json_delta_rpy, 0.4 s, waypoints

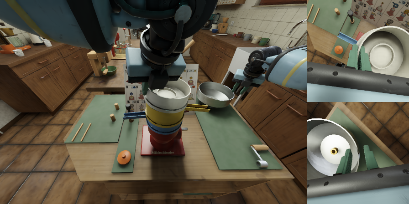R 682 -481 946, 21 -15 -96, -56 -83 1, 28. L 451 17 1114, 38 21 -90, 27 -96 -11, 4. Base. Head 0 42. Camera 208 0 1287, 74 0 -67, 0 -100 0

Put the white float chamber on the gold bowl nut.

{"right": {"position": {"x": 0.0, "y": 0.1, "z": 0.0}}, "left": {"position": {"x": -0.7, "y": 1.8, "z": -5.3}, "rotation": {"roll": -2.6, "pitch": -0.5, "yaw": -0.3}, "grip": 0.00}, "base": {"forward": -0.1, "left": 0.0, "turn_left": 0.0}}
